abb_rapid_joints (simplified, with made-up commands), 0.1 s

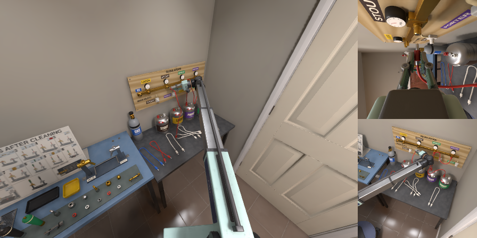R joints 4 98 267 269 76 -96 -5, 1032 152 425, -1 97 -26, 19 -25 -95, 14. Torso joints 603. Head -4 38. Camera 41 165 865, 78 -5 -62, -6 -100 0
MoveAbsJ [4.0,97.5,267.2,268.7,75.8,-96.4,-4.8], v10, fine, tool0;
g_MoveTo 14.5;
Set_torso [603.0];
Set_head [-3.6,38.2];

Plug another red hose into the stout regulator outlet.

MoveAbsJ [3.9,97.5,267.1,268.7,75.8,-96.3,-4.7], v10, fine, tool0;
g_MoveTo 0.2;
Set_head [-3.8,38.3];
